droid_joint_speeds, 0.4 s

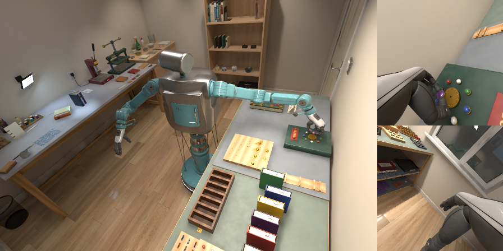R joints 25 54 -12 124 43 -86 34, 464 -326 128, 0 0 -100, 100 0 0, 96, tips 15 -12 123, 21 106 124, 4 106 125. L joints -45 40 87 70 62 -61 -13, 20 818 81, 1 3 -100, -48 -88 -3, 8, tips 17 -30 107, 18 -62 108, 6 -44 67. Torso joints 329. Base. Camera 1102 554 1014, -67 -38 -63, -37 92 -15

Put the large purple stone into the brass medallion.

[0.00, 0.00, 0.00, 0.00, 0.00, 0.00, 0.00, 0.00, 0.000, 0.000, 0.000, 0.000, 0.000, 0.000, 0.000, 0.000, 0.000, 0.06, -0.05, -0.09, 0.08, -0.06, 0.04, 0.07, 0.94, 0.000, 0.000, 0.000, 0.000, 0.000, 0.000, 0.000, 0.000, 0.000, 0.000, 0.000, 0.000, 0.000]
